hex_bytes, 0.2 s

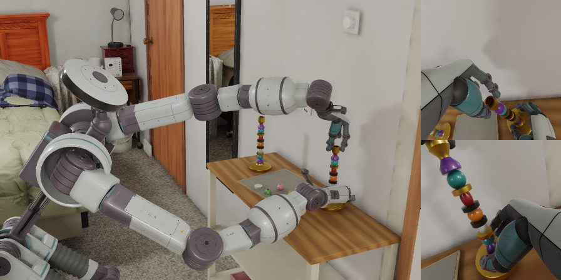R 487 928 1895, 11 56 82, 99 -12 -5, 59, tips 22 18 153, 30 98 155, 6 98 154. L 479 714 1893, 0 100 0, -67 0 -74, 1, tips 3 -43 154, 41 -73 155, 9 -55 87. Base. Camera 1787, 0 34 94, 100 0 0

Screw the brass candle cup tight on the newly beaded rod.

800800800800800800848800800800800800800800800800800800800800800800EF183B8498017CF7BB800800800800800800800
